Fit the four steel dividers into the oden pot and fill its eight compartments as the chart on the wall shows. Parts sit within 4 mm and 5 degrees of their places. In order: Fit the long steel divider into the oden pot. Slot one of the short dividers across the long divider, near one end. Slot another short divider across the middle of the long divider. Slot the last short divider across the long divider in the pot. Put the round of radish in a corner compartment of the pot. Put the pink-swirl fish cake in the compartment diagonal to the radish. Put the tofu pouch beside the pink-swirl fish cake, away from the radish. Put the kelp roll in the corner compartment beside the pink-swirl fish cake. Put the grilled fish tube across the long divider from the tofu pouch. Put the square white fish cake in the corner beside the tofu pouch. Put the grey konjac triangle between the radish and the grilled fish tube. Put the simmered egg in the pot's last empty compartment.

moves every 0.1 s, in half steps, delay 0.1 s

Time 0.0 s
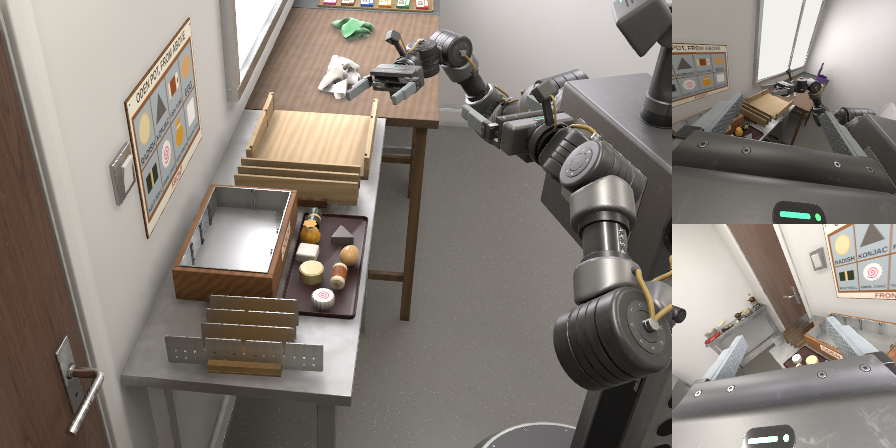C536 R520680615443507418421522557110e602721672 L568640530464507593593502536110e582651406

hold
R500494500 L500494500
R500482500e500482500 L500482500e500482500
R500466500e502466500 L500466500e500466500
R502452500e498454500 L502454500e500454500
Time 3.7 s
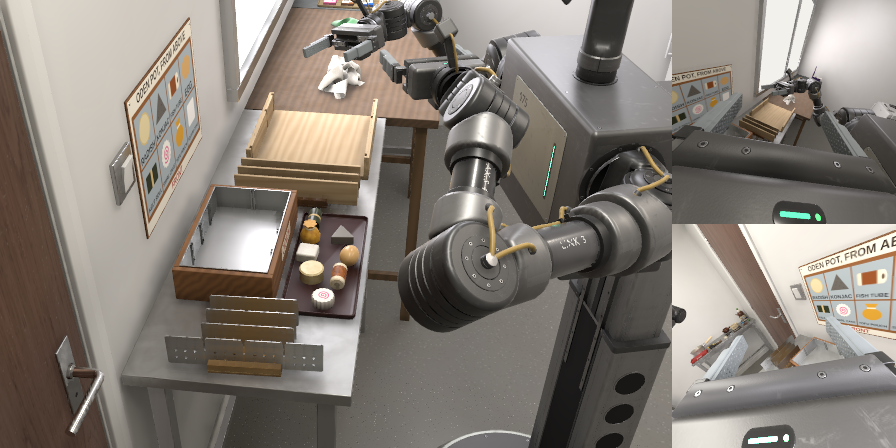C536 R495658620434508425428522566110e582699669 L535618532474507596597502526110e535629406

R466524443509510487500
R455532422510512484500
R450534411512514484500
R450536411513514481500
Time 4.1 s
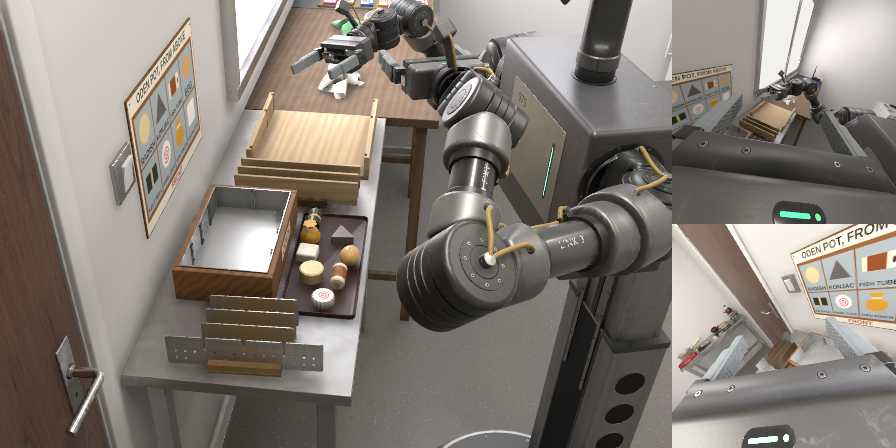C536 R486665605430520432436524573110e574694671 L534618531474507596597502526110e535629406

R454534418511514482500
R459532427510512484500
R464530436509510487500e417446494
R465528440509512487500e402468473
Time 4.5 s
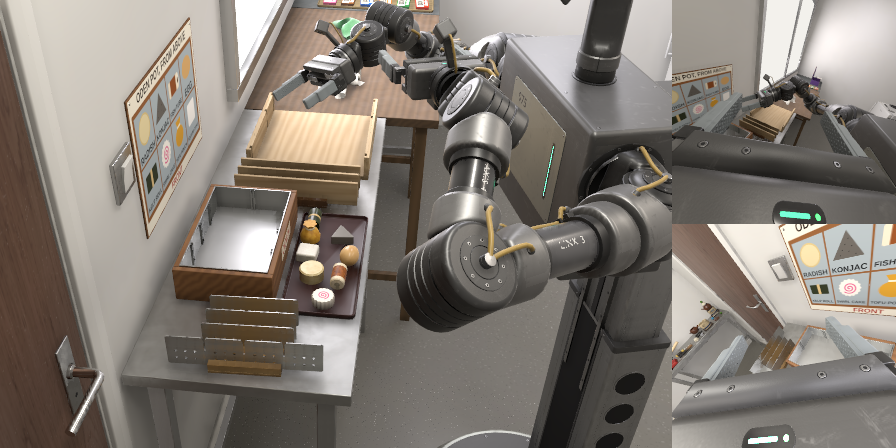C536 R477672589427534440446525580110e557680673 L534618531474507596597502526110e535629406

R466526441509512487500e391492451
R463528434508510485500e380498430
R461536420511512482500e365480413
R461540412513514481500e368454408
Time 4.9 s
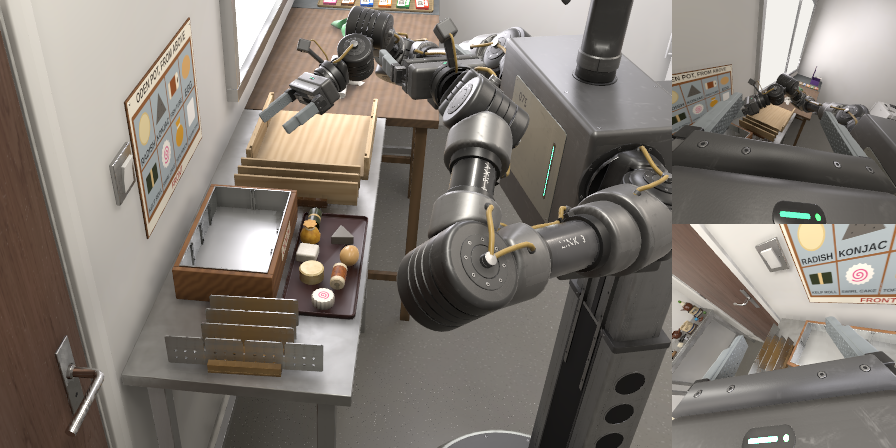C536 R469679574427546449456526586110e532678659 L534618532474507596597502526110e535629406

R466544408513514481500e381438402
R473548410513514481487e396426404
R480552412513514479500e409410398
R487554414513516479473e418404393
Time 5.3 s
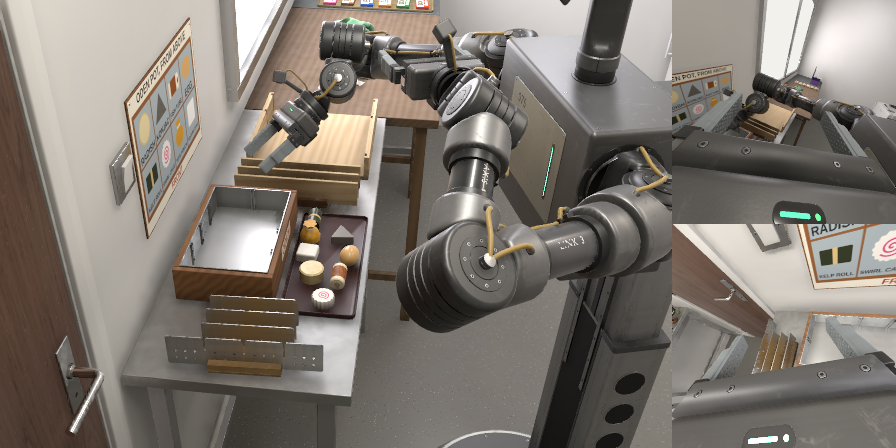C536 R462690552430561464471522593097e509663639 L534618531474507596597502526110e535629406

R492560412515516479500e427410376
R496566411515516481478e440428365
R503568413515514479500e457442365
R507568414513514479485e468450361
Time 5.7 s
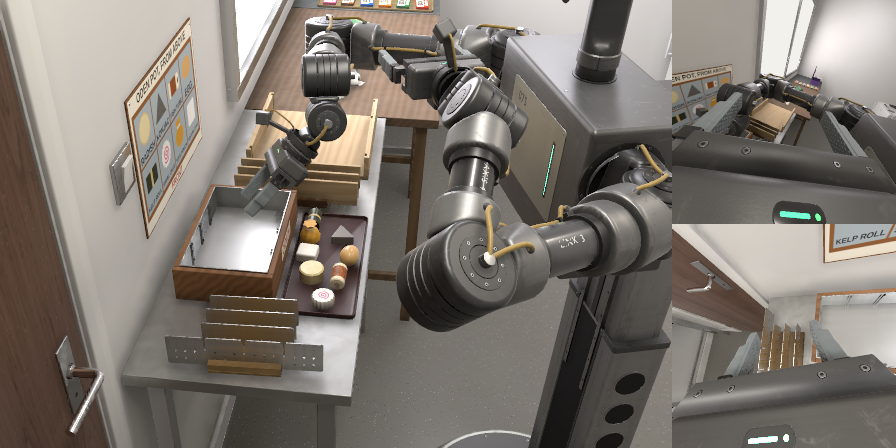C536 R461702536435573476483516597068e496647611 L534618531474507596597502526110e535629406

R510570415513514479500e482456357
R512568415513514481486e496458355
R514570414513514481500e508468353
R512566415513514479488e519478356
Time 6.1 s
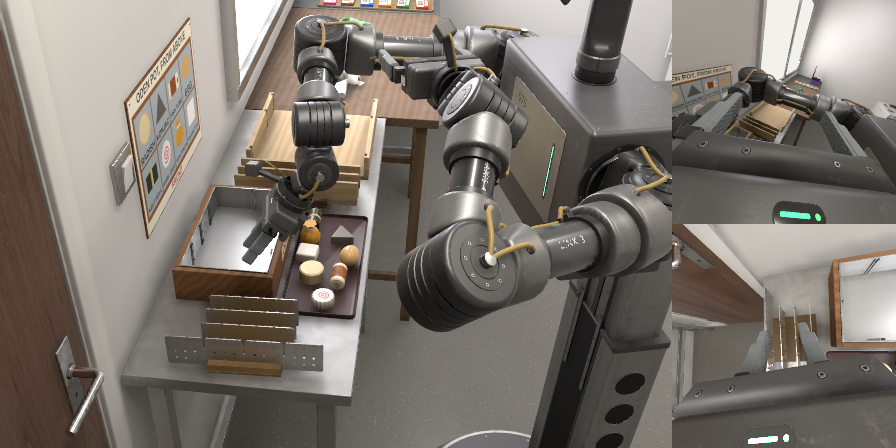C536 R463717517444583491496508600040e495639580 L534618532474507596597502526110e535629406

R510558422511514482500e528492370
R509550433508512485496e529510389
R506538452505508490500
R504524472504504493500
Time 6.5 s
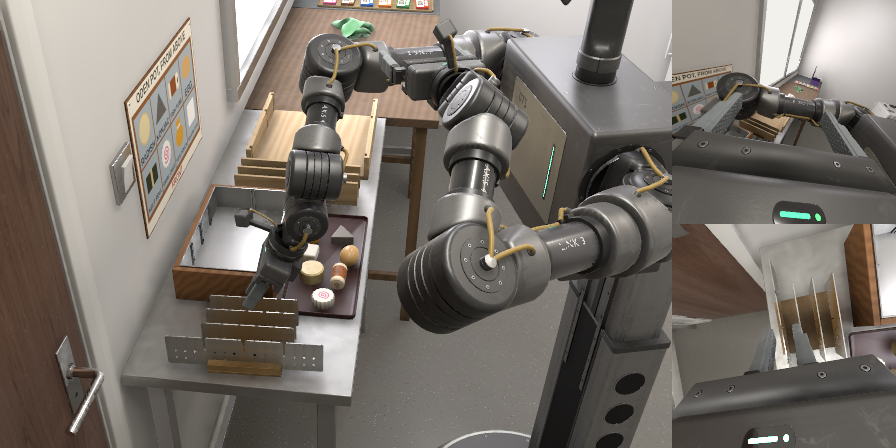C536 R464728503454589501505501600025e500640556 L534618531474507596597502526110e535629406

R502512487
hold
R502500499500500500500
hold
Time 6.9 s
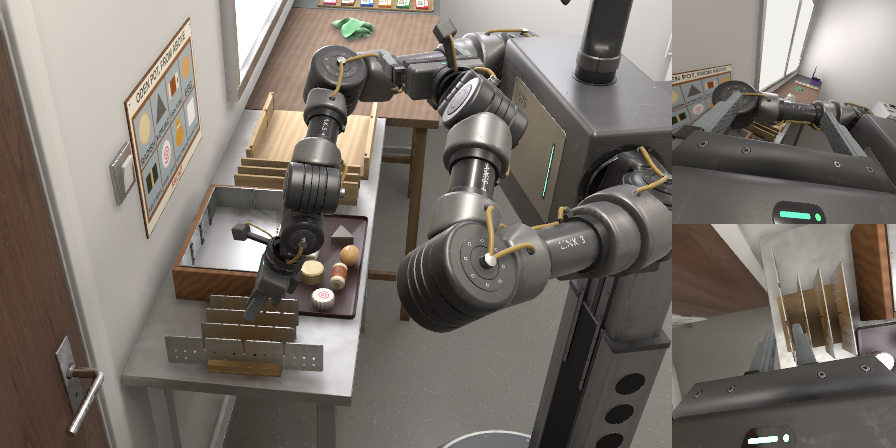C536 R465730501455589503506500600025e501642553 L534618531474507596597502526110e535629406

hold
R500500500
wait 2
R498502501
R494516500
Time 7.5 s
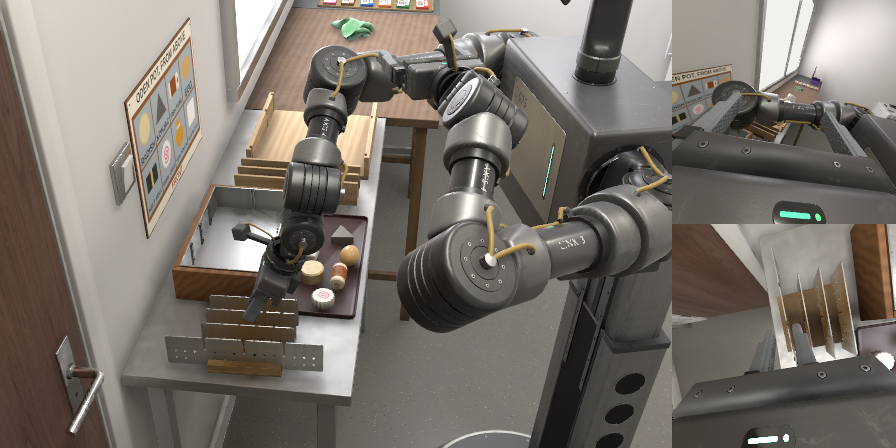C536 R465730501455589503506500600025e501642553 L534618531474507596597502526110e535629406

R486536502
R474564504
R464586505
R459594504
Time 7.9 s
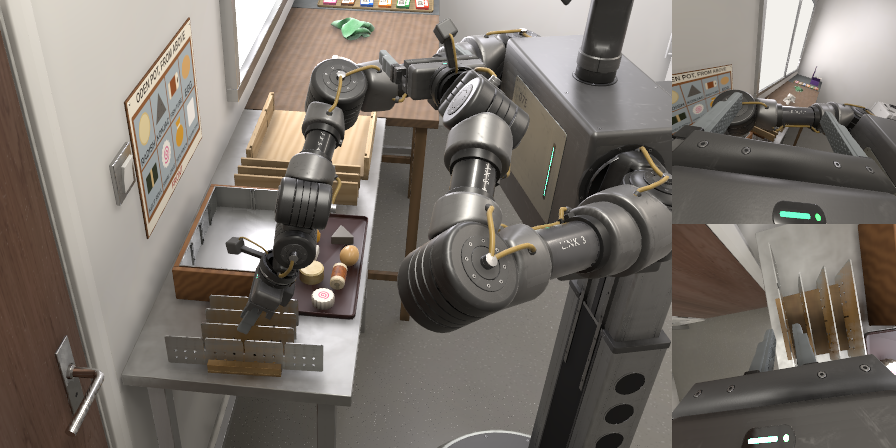C536 R459743502456590503506500600025e502652552 L534618531474507596597502526110e535629406

R463584503
R473562500
R482538501e510542497
R492520500
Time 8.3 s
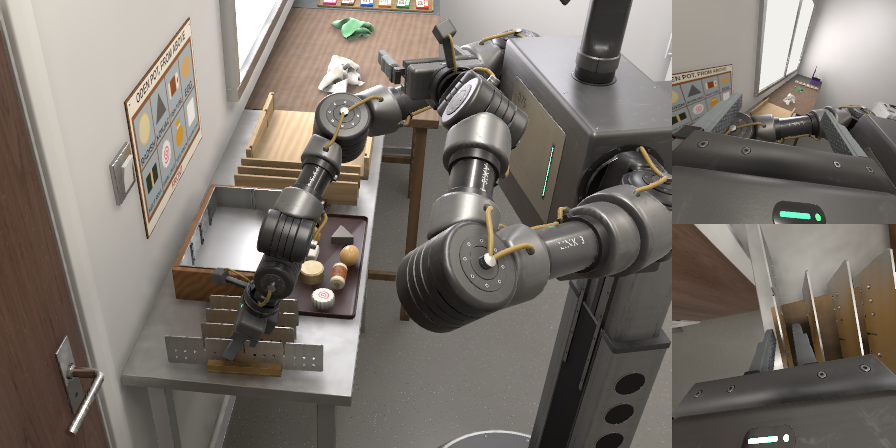C536 R453757502456590503506500600025e505664549 L534618531474507596597502526110e535629406

R497512503
hold
hold
R499498498500500500475
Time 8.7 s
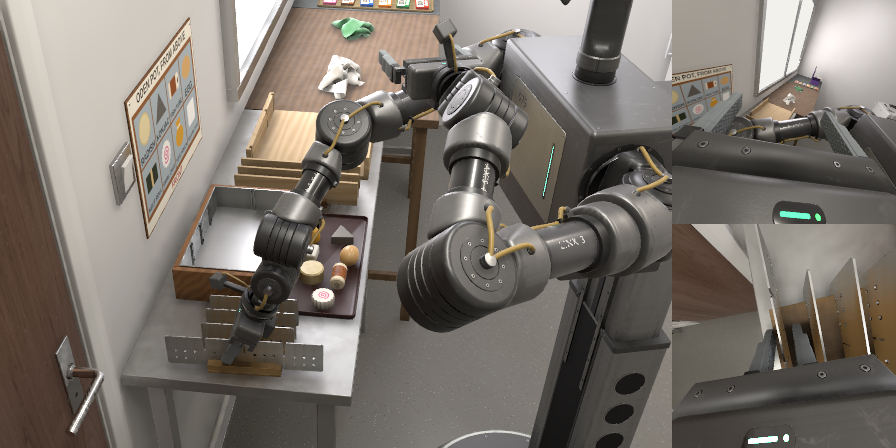C536 R453758502456590503506500600025e505665549 L534618531474507596597502526110e535629406

hold
hold
hold
hold
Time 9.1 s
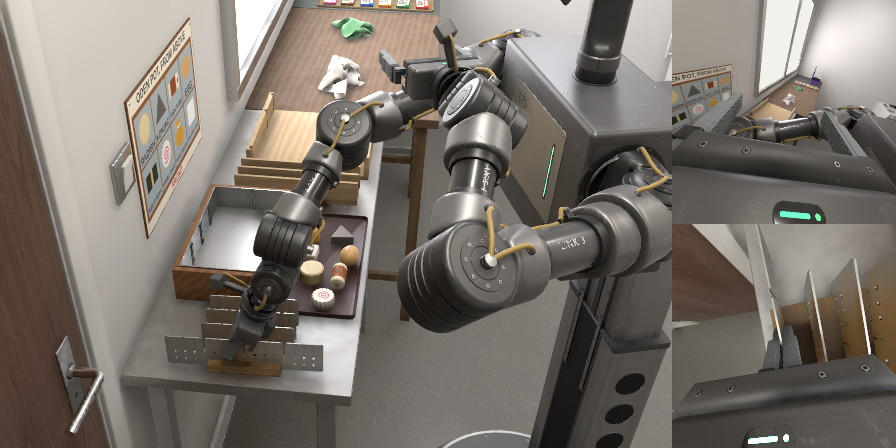C536 R453758502456590503506500600002e505665549 L534618531474507596597502526110e535629406

hold
R500484500
R500462500
R501430502
R503408503500498500500
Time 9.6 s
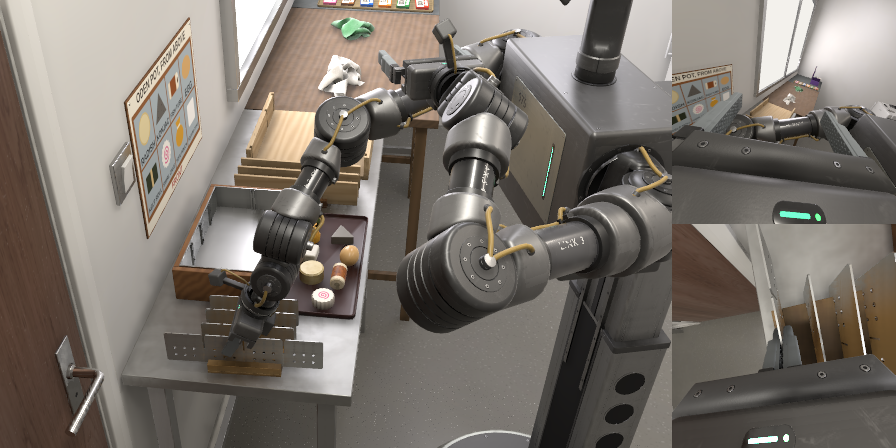C536 R453753502455589503506500600002e503660551 L534618531474507596597501526110e535629406

R499414519500490500500
R498432536500478500500
R495456552500470500500
R492468563498464501500
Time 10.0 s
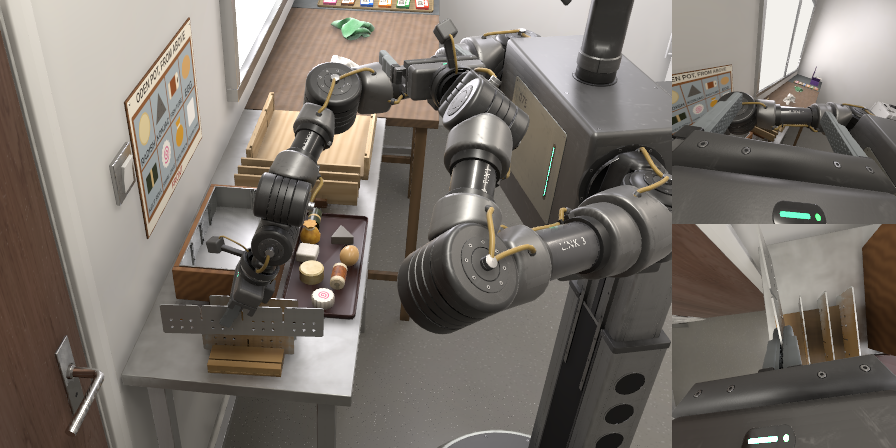C536 R452737507455589498495500600002e497647564 L534618531474507596597502526110e535629406

R492474565498462501500
R495474566498462501500
R498476563498464501500e493468600
R498480563500464500500
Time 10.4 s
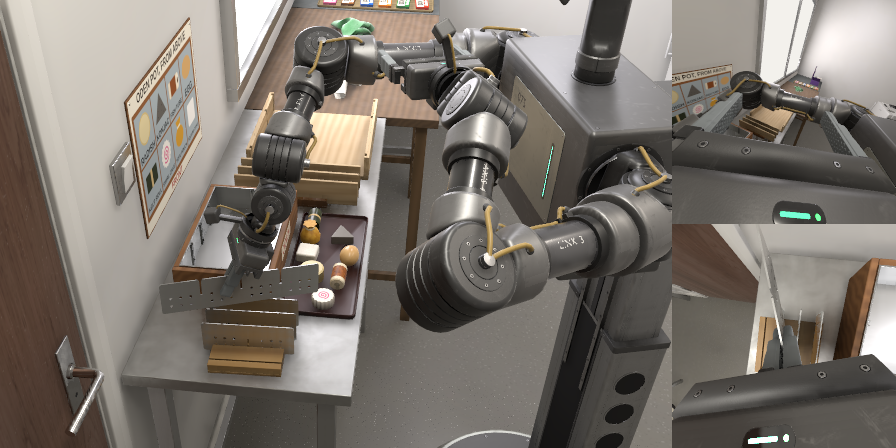C536 R451732521456589484467501595002e494641587 L534618532474507596597502526110e535629406

R496484564500462500500
R495490566498462501500
R494494571498462501500
R496498568498462501500
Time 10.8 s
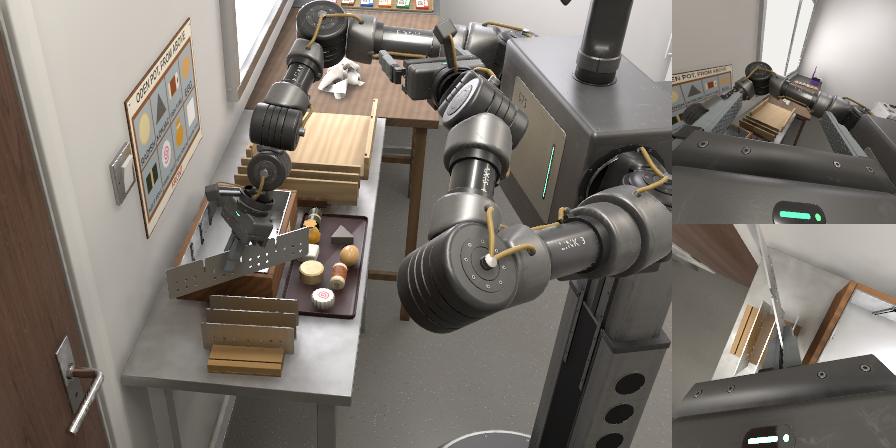C536 R450729534462588472442501582002e496638608 L534618531474507596597502526110e535629406

R497500568500464500500
R497500568501464502500
R495500566499462502500
R497502568498462501500e521494554
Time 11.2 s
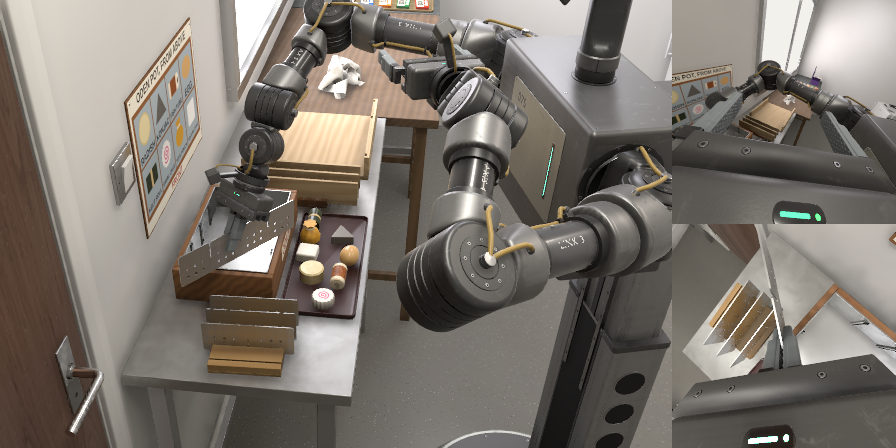C536 R449729551472587461420501559002e500639623 L534618531474507596597502526110e535629406

R498502570500462500500
R497500572501462502500e520502544
R498500570501464502500e519512542
R497500568498464501500
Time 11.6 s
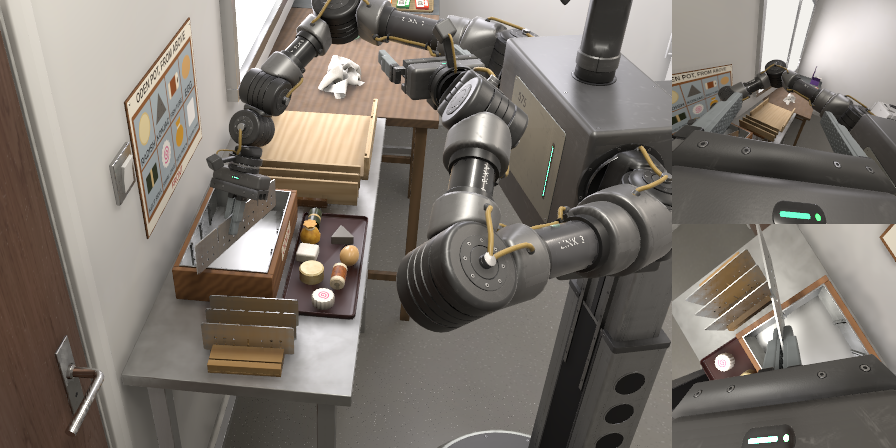C536 R448730564482587454407501538002e504639633 L534618531474507596597502526110e535629406

R498500563500466500500
R498502555501470502500e506512513
R500502540501478502500e504510505
R501500525500488500500e501500504
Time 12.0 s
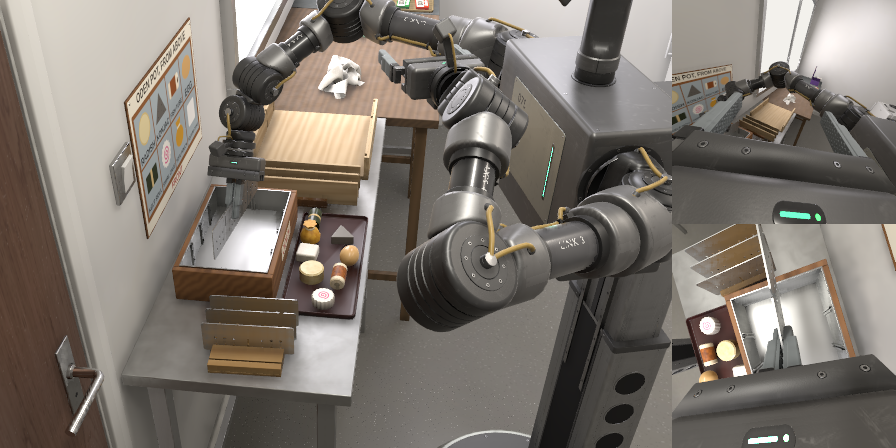C536 R448730577493586450401500515002e505641636 L534618531474507596597502526110e535629406

R502498512502494499500
R500498506
R501500502500498500500
hold
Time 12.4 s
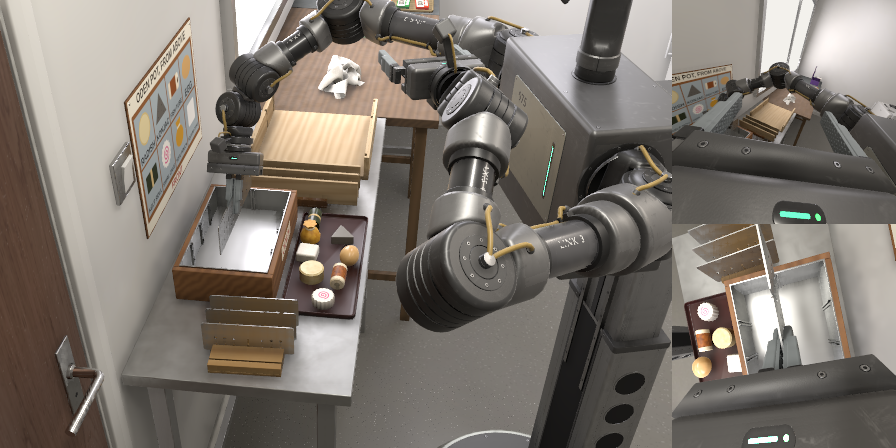C536 R448731579495587450401500510002e505641636 L534618531474507596597502526110e535629406

hold
hold
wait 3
R502496499
hold
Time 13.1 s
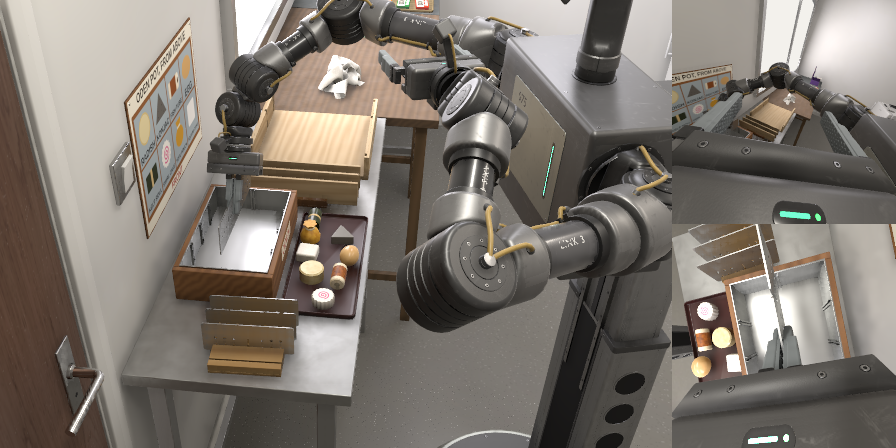C536 R448731579495586450400500510002e505641636 L534618531474507596597502526110e535629406

R502496499
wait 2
R502512501
R503524503
R503530503502502499500
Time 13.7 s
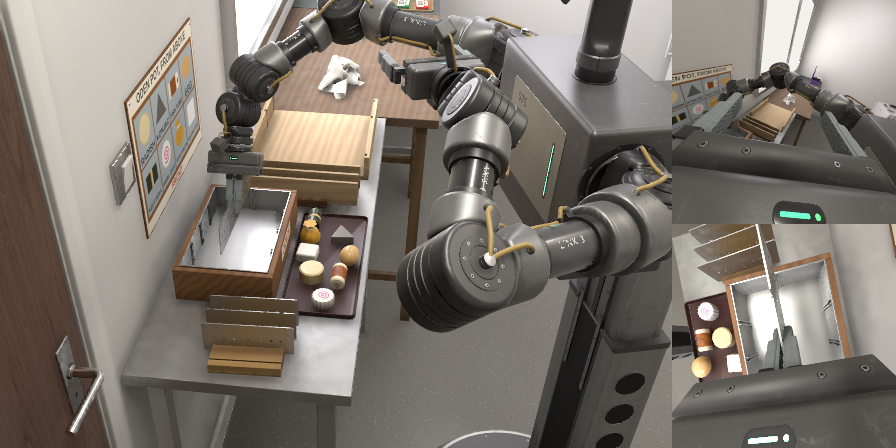C536 R448732579495586450400500510002e505642636 L534618531474507596597502526110e535629406

R501524502
R501518504
R502512506
R502512506502500501500
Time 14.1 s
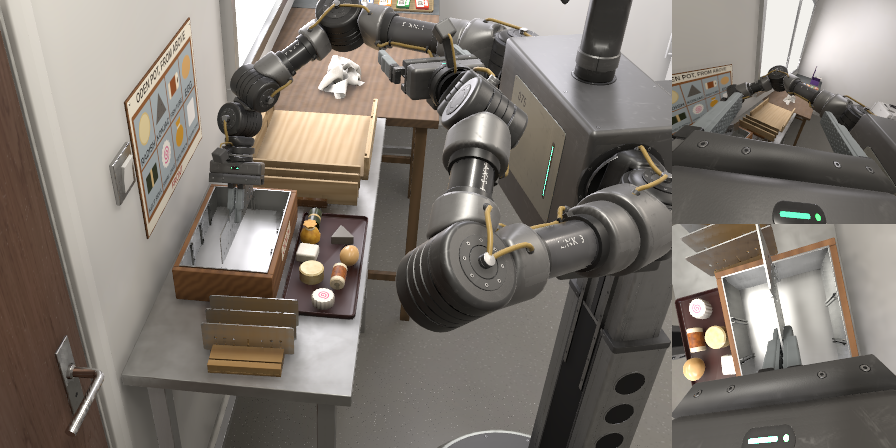C536 R448738580495587451401501511002e505645635 L534618531474507596597502526110e535629406

R501516502506500500500
R502522499508500500500
R501526498508500500500
R499534498e495530489
